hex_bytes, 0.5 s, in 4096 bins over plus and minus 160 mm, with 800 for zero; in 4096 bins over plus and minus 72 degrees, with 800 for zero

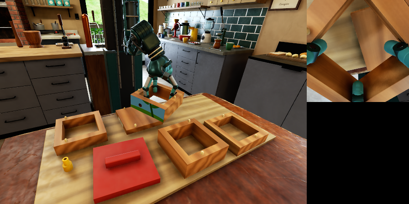R 25 273 566, -2 100 6, -95 -4 32, 89, tips 0 -58 153, 45 26 156, -42 24 156. Base. Camera 400, 1 48 88, 100 -3 0

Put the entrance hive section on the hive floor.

991AF899484382EACF000800800800800800800800800800800800800
